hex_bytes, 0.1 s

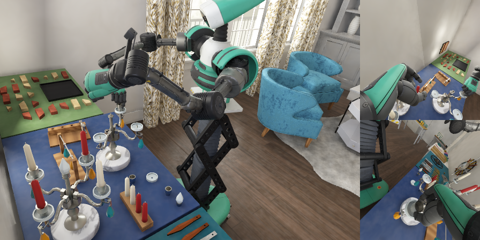R -246 627 1119, 0 100 -3, 65 -3 -76, 13, tips 14 26 124, 16 65 125, 6 44 65, -10 41 58, -22 41 53. L -201 339 690, -8 72 69, 99 0 11, 14, tips 15 -26 124, 16 -68 126, 6 -43 74, -10 -40 66, -21 -39 59. Base. Camera 891, 5 52 85, 100 -9 0

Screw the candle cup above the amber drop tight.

7F87FD7F68017E9A4BFF8800800800800800800800800800800800800800800800800800800800800800D84800800800800800800800800800800800800800800800800800800
